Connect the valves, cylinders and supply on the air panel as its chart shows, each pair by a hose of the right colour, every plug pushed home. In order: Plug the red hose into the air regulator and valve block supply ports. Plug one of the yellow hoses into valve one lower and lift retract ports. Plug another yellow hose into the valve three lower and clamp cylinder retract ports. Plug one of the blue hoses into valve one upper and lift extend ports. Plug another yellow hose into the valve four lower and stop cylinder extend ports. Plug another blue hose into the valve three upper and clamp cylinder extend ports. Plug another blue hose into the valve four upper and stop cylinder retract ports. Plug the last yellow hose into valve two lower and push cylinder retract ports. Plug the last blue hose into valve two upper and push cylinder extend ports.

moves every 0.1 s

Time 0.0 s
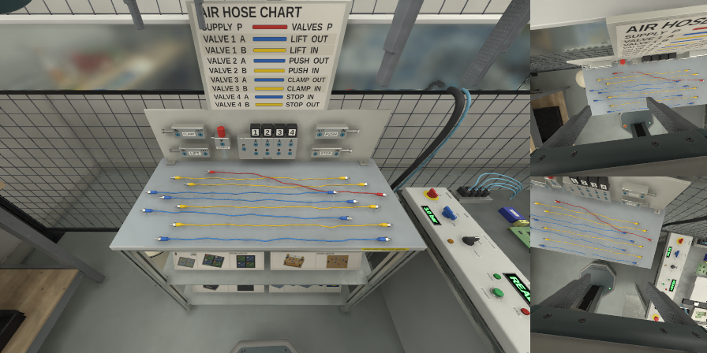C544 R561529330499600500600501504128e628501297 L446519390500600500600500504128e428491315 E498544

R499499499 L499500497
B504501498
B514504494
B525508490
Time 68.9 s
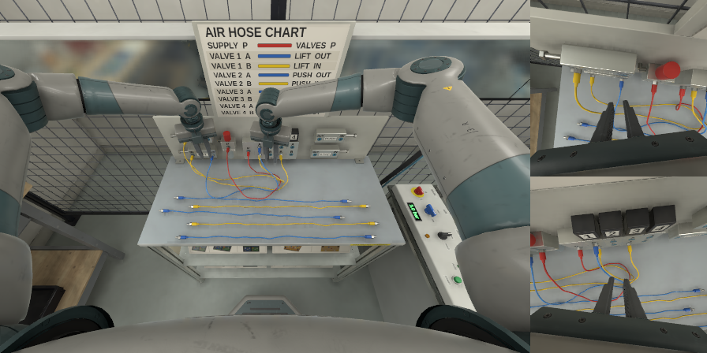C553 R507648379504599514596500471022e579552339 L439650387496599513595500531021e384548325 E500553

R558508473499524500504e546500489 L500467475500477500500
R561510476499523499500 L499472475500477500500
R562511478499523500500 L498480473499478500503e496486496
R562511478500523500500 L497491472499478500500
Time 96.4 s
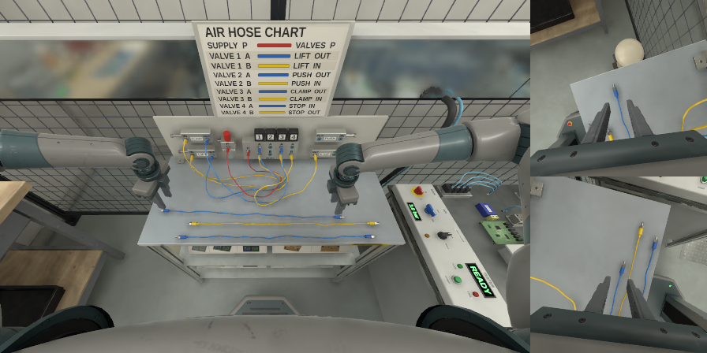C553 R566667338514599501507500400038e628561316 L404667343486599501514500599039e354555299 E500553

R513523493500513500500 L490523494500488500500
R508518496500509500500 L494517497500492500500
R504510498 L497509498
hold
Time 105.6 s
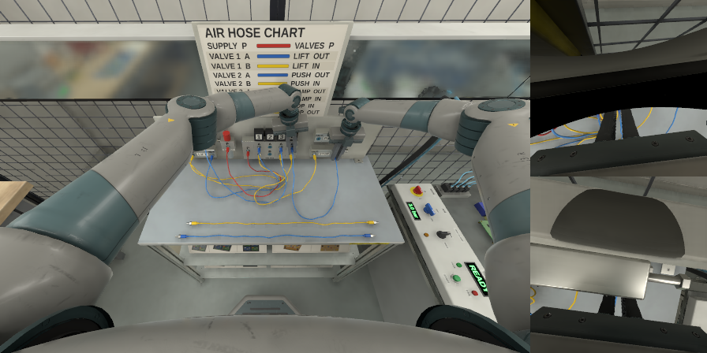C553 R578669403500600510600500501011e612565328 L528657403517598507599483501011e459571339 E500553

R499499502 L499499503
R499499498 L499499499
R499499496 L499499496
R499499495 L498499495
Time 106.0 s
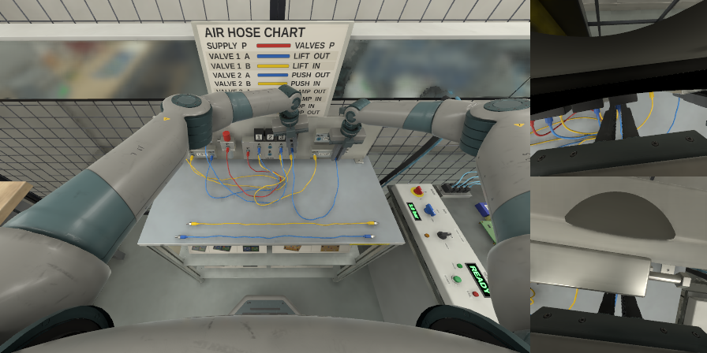C553 R578669401500599512600500501011e614564325 L528657401517598509599483501011e456570339 E500553

hold
L498499496
hold
hold
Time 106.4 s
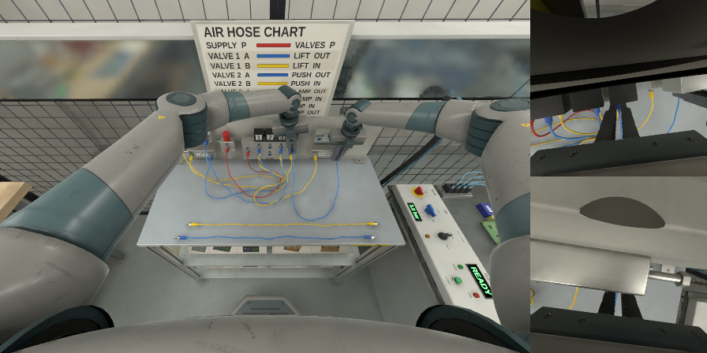C553 R578669400500599513600500501011e615564324 L528657400517598510598482501011e453569338 E500553

R499498496499500500515 L498499496500500500515
R499498496499500500510 L498499496500500500510
hold
hold
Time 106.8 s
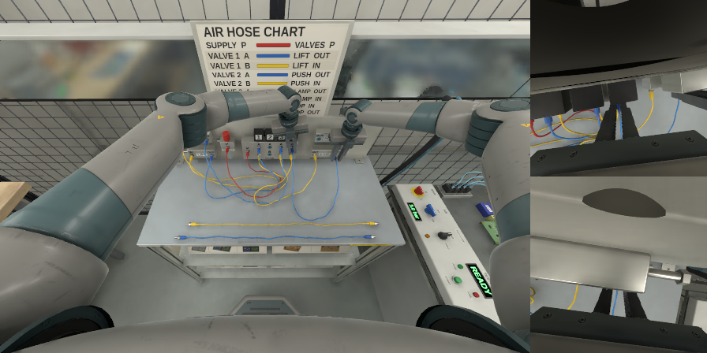C553 R578669399500599512600500501021e615564324 L528657400518598511598482500013e453569338 E500553

hold
hold
R499495497 L498494496
R499488493500501500500 L497488492
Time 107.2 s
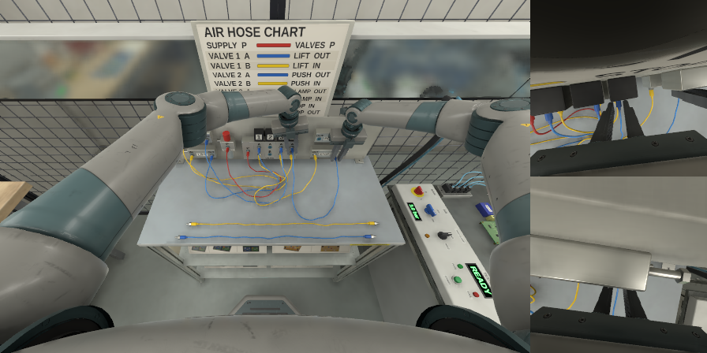C553 R578668399500599512600500501021e615564324 L528656399517598510598482501021e453569338 E500553

R500481485501504500500e509486495 L493481484500496501500e484484504
R501478475501509500500e516482491 L487477471500491501500e473477506
R502480467500515500500e519482488 L480478459500486502500e464474505
R503484463500519500500 L473483450500482502500e461477504
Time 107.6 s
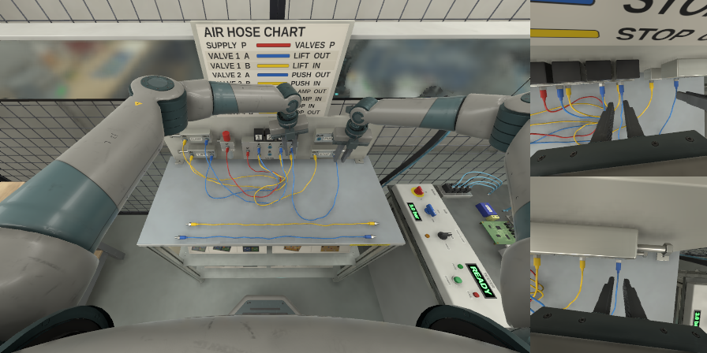C553 R578661391501599513599500489021e621558321 L524649390515598513598484511021e444562340 E500553

R504488462500522500500 L466490449499479502500e461480502
R506492461500522500500 L460496452499477502500
R507495461500523500503 L454502457498477503503
R508497461499523500500 L449506461498477503500
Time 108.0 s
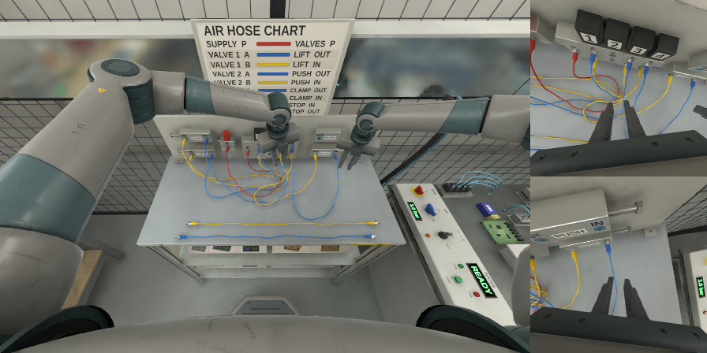C553 R580658380504599512594500467024e629554315 L513647376509598515593486533024e429554340 E500553

R509499462499523500500e515499486 L445509464498477503500
R511501462500522499500e515498486 L443511465499476503500
R511502462500522499503 L444511465499476502504
R512504461500523500500 L444512465498477503500e461505490
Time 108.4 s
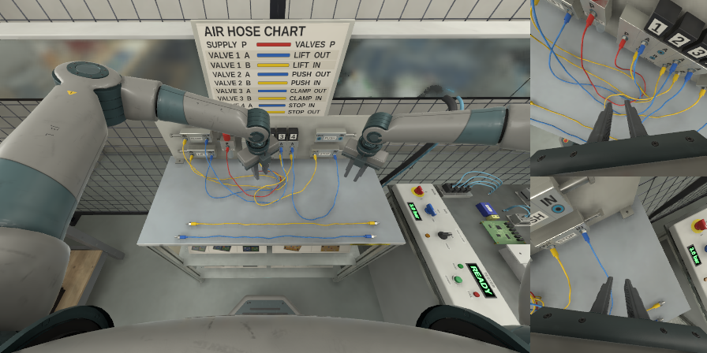C553 R584659368508599511582500443027e635553309 L495651364502599516581489557028e415554338 E500553

R512502462500523500503e516503483 L445510466498477503500e461504489
R512503462500523500500e515505483 L445511466498477503500e462504488
R513505461500523500500e515507482 L444512466498477502504e461507486
R512503462500523500500 L444511466498477502500
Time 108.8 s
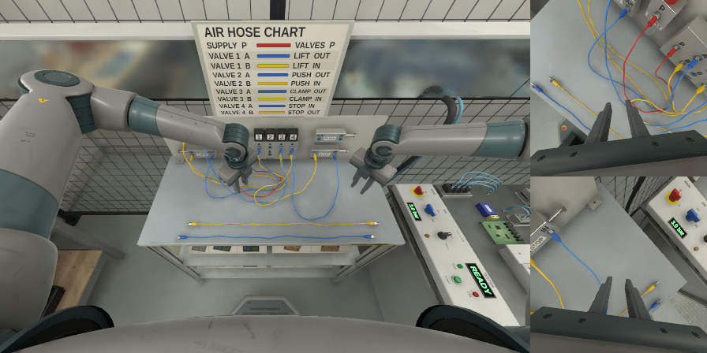C553 R589661354510599509561501421030e641555303 L474656352495599514560492579032e401556334 E500553

R512503462500522499504 L444511467498477502500
R512503462499522499500 L444511466497477502500
R512503462499522500500 L445511466497477502504e460508478
R512503462500523500500 L445511466497477502500
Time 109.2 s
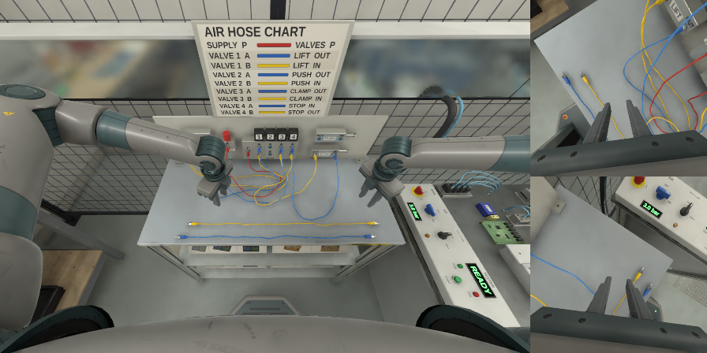C553 R594663342512599505538500408034e647556296 L456660341490599509537495593036e387559327 E500553

R512506464500523500504 L446512466497477502500
R512510467500523499500 L446514467497477502500
R512515473500521499500 L451518471498479501503
R511520482500519499500 L460524479498481501500e469524471
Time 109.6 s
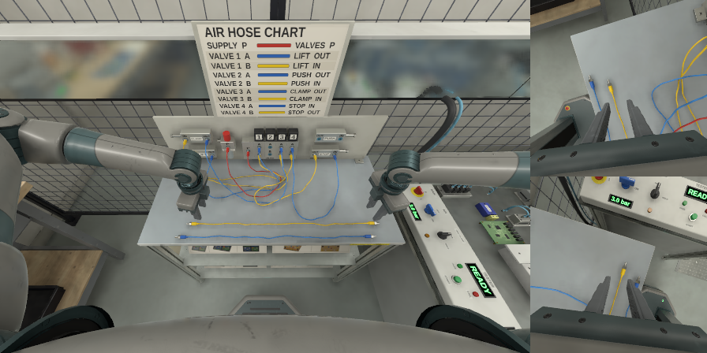C553 R598667332514599502513500401038e651559289 L438665331487599503512499599039e372563317 E500553

R508521489500515500500 L472527486498485501500e480527478
R506518495500510500500 L483523493499490501500e489525485
R504512498500506500500 L491516497499494501500e495517492
hold
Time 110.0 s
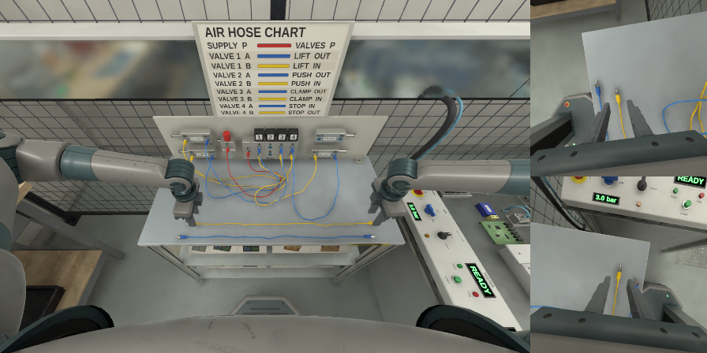C553 R600673330514599500501500400038e651562288 L433673329486599500500500600039e367571311 E500553

L498502498500499500500
L499500498
hold
hold
hold
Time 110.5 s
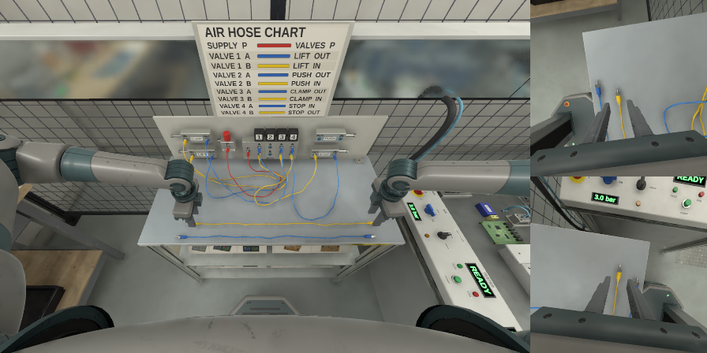C553 R600673330514599500501500400038e651563288 L432673329486599499499500600039e366572310 E500553

hold
hold
R500499499
R500500499 L501500500
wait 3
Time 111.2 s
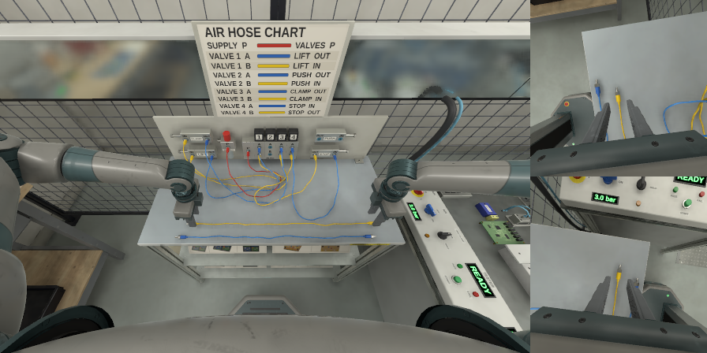C553 R600673330514599500501500400038e651563288 L433673329486599499499500600039e367572311 E500553

hold
R500507499500501500490 L499507499500500500489
R501515499500501500484 L497515499500500500483
R502523499e494509508 L496523499
R503525499e493509509 L496526499501500500500
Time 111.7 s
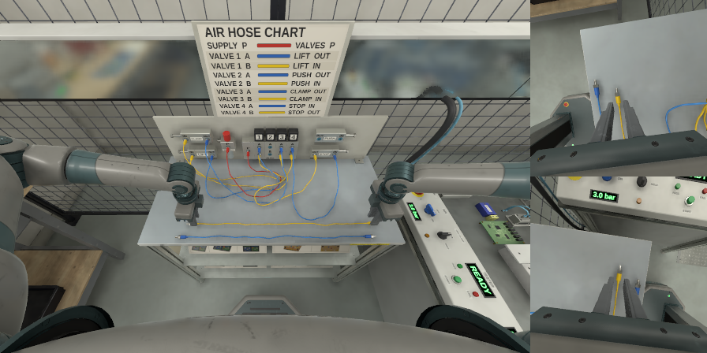C553 R601677330514599500500500400022e650565289 L432677329486599499499501600022e367574310 E500553

R502522499 L496523499
R502516499 L497517499e500515495
R501509499 L498510499e499512495
L499504499
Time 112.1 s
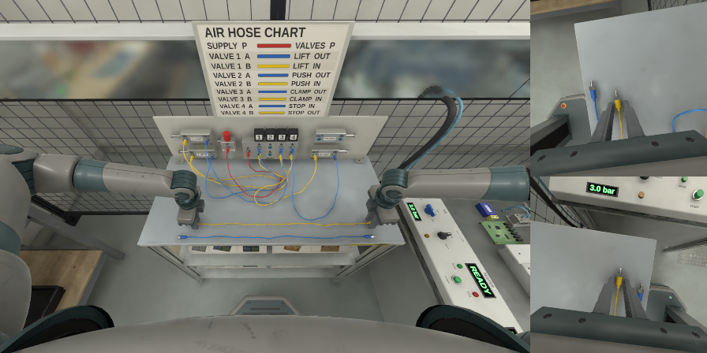C553 R602684330514599500500500400022e649567291 L431684329486599500499500600022e367579309 E500553

hold
hold
hold
R499499499500500500478 L500499499500500500478
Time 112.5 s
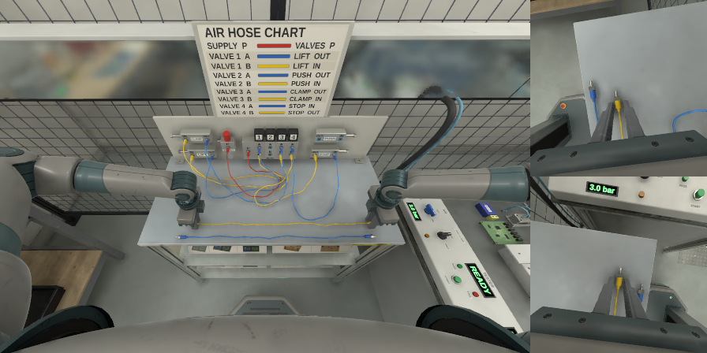C553 R602685330514599500500500400022e649567291 L431685329486599500499500600022e367580309 E500553

hold
hold
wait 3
R499491499500498500500 L501491499500502499500
R497483500500496500500 L504481501500504499500
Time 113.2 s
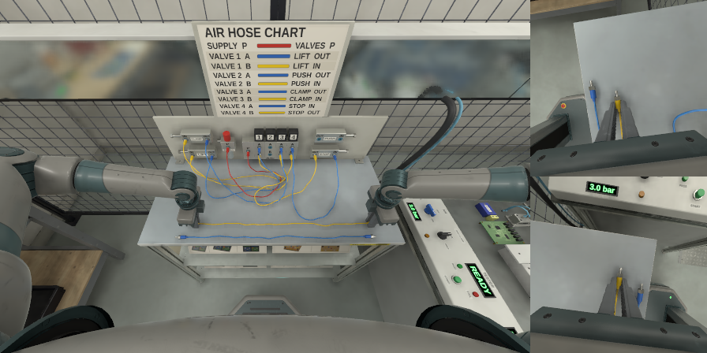C553 R601684330514599500500500400011e649567291 L431685329486599500499500600011e367580309 E500553

R493474505500492500500 L512472508500509500500
R490470510500488500500 L521468515500514500500
R487471518500484500500 L530469522500519500500e523482526
R485474524500481500500 L535471528500522500500e528481529
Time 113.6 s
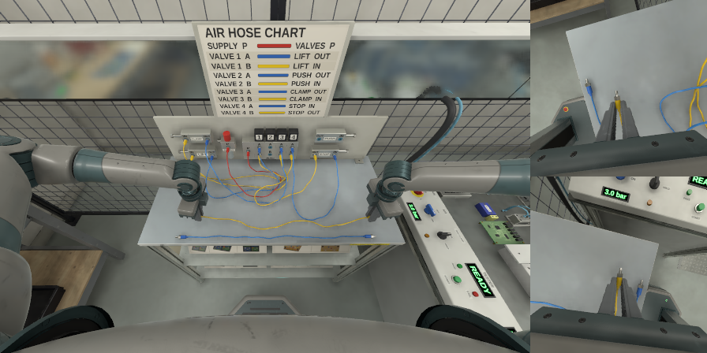C553 R599675333514599502513500401011e649563292 L437674334487599502514500599011e370575313 E500553

R484476527500480500500 L538475530500523500500e533483530
R484476528500479500500 L541477530501523500500e535484529
R485476527500479500500 L542479529501523499500
R486476527500479500500 L544481529501524499500
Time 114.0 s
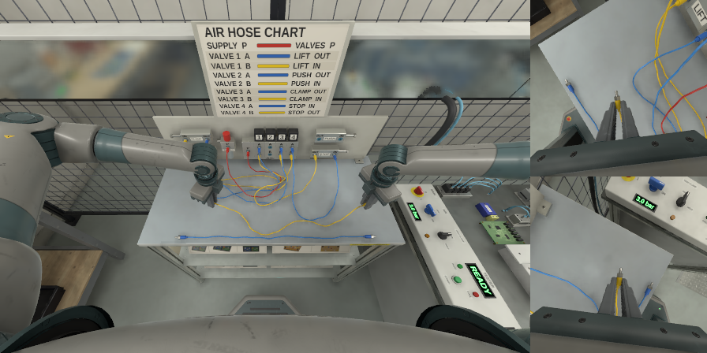C553 R593667342513599505536500407011e646559296 L451667343488599506540500592011e382569323 E500553

R487475527500479500500e489486516 L544482529501524499500
R488474528500479500500e489483516 L545483528501524500500
R488474528500479500500 L545484528501524500500
R488474527500479500500 L545484528500524499500e540488519
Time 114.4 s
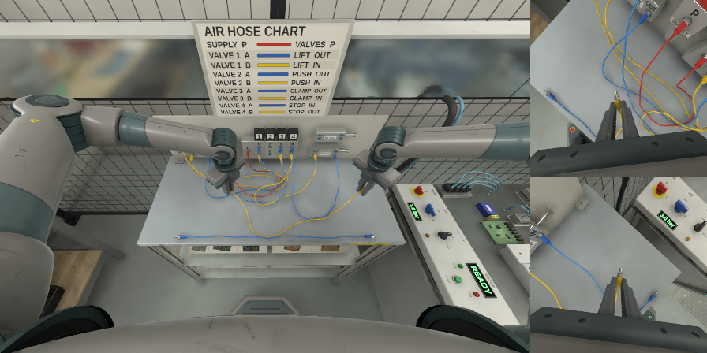C553 R590660351511599507556500417011e643553301 L464661352490599509561499579011e394565331 E500553

R488474527500479500500 L545483528500523499500
R488474528500479500500 L544483529501523499500
R488475527500479500500 L545484528501524499500
R488474528500479500500 L545484528501524499500
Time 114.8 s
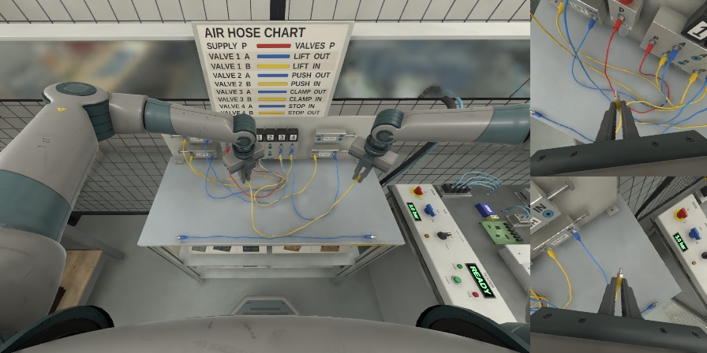C553 R585651362509599510576500436011e639549305 L481656364494599511583499556011e407562336 E500553

R488474528500479500500 L544484529500524499500
R488475528500479500500 L542486531501524499500
R489478529500479500500 L537489535501524499500e538495508
R489482531500478500500 L531493539501523499500
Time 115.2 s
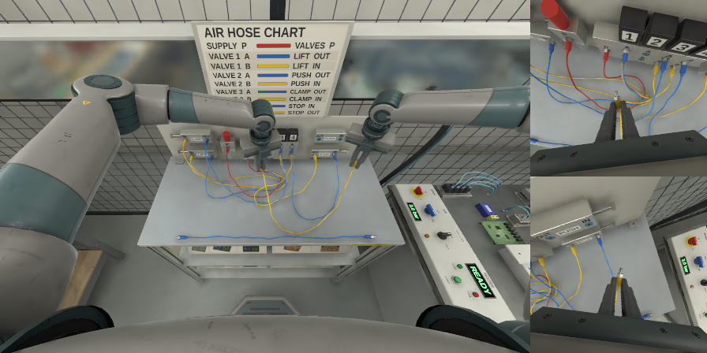C553 R582643372506599511590500456011e635545309 L496652374498599512595499531011e420560339 E500553

R490488532500478500500 L525498544501523500500
R492492534501479500500e482499517 L520505545501522500500
R493497535501479500500 L514517537501518499500
R495501536501480500500 L507528526501512499500
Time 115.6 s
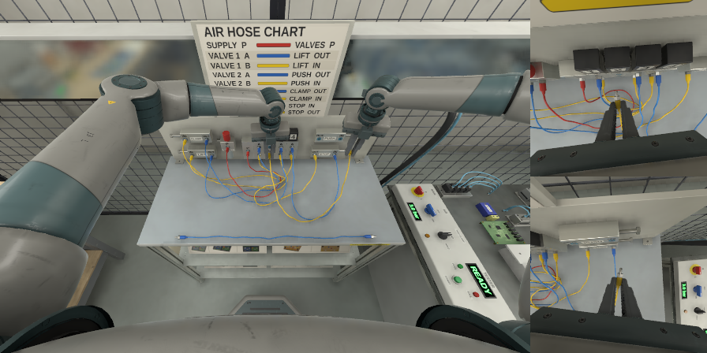C553 R579640383503599512598500481011e630544314 L504653389501599512600498506011e431562340 E500553

R495505532500482500500 L502535514
R496508528500486500500 L500536507
R497510519501491500500 L499530503
R498510511501495500500 L499522501
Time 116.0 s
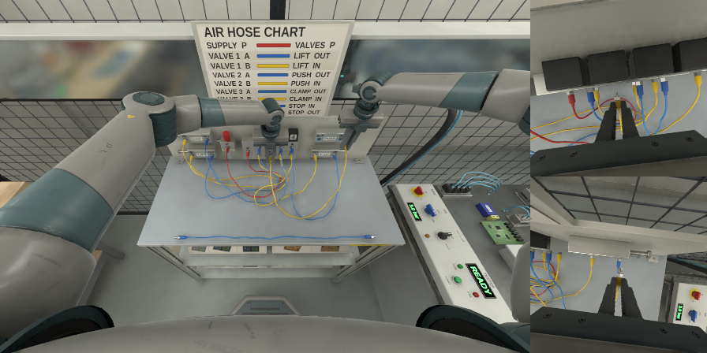C553 R578643393500599512600500498011e624548318 L505665393502599513600498501011e436570339 E500553

R499506504 L499512499
R499502501
hold
hold
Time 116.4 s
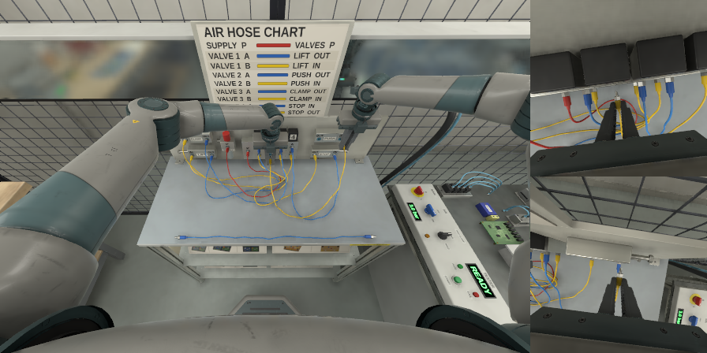C553 R578645395500599513600500500011e624549319 L505668393502599513600498501011e436573339 E500553

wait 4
L499499498
R499498498
L498499498
hold
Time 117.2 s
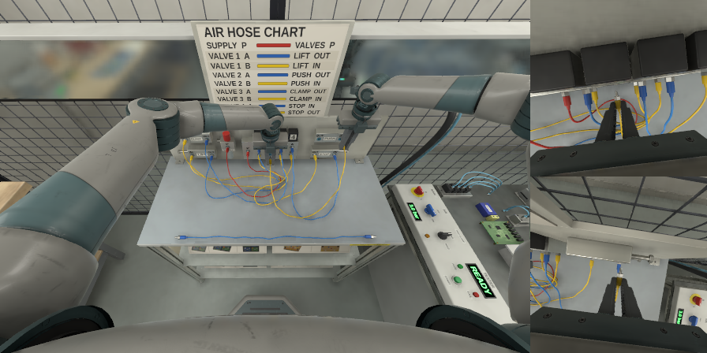C553 R578645395500599513600500500011e624549319 L504668393502599513600498501011e436573339 E500553

hold
hold
R498498501499499500500 L499499502499500501500
R497498503498499500500 L498499504
R497498506 L499499507
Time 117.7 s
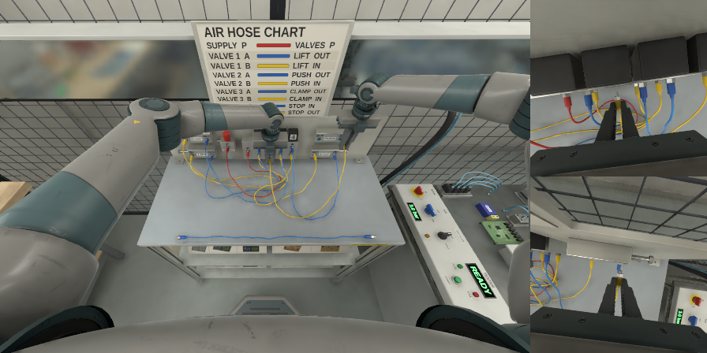C553 R578645395500599512600500501011e623549320 L504668394502599512600498501011e437573339 E500553

R498499508 L498499508
R499499510 L498499510e513501500
R499498512 L498499512
R498498515 L499498516
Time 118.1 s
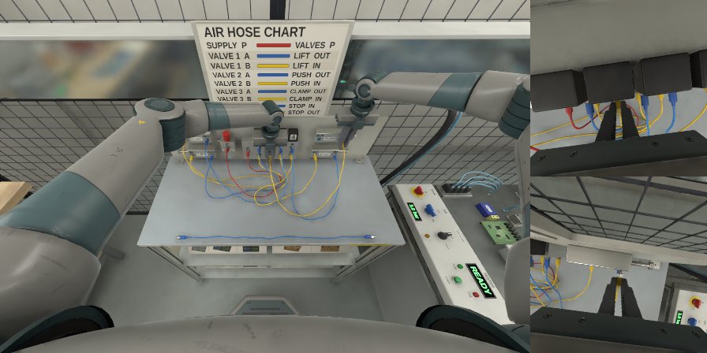C553 R578645399500599511600500501011e620550322 L504668397501599511600499501011e440573339 E500553

R498498519e481504513 L499498520
R498498518e484503511 L499498518
R498498514e490502507 L499498514
R499498507e498500502 L499498507
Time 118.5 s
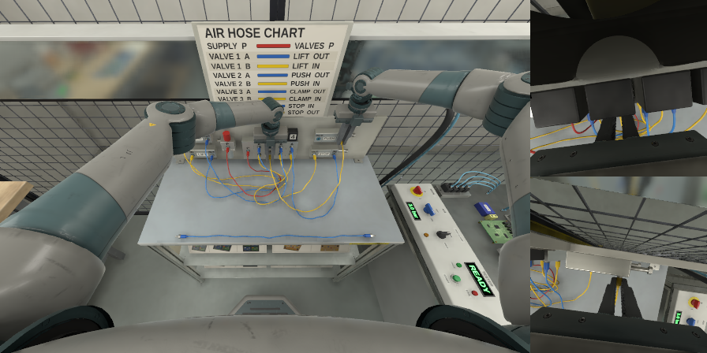C553 R578645403500600508600500501011e616551327 L504668402501600509600499501011e445575340 E500553

R499499502 L499499502
R499499498 L499499498
R499499495 L499499495
hold
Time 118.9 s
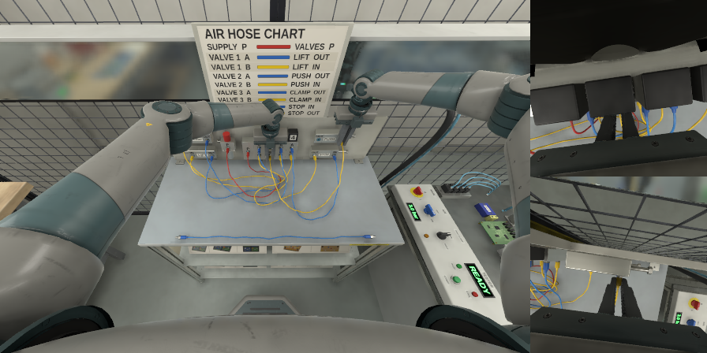C553 R578646402500599510600500501011e618551324 L504669401501599511600499501011e443574339 E500553

hold
R498498496 L498498496
hold
hold
